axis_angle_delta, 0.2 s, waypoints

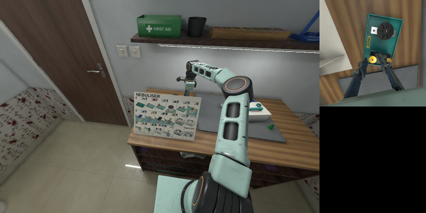R 681 22 99, 0 0 -100, 100 2 0, 39. Base. Camera 0 146 691, 69 9 -72, 13 -99 0

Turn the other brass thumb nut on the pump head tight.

position: 0.0 -0.1 0.0; rotation: 0.00 0.00 1.00 25.5
base: 0.0 0.0 0.0
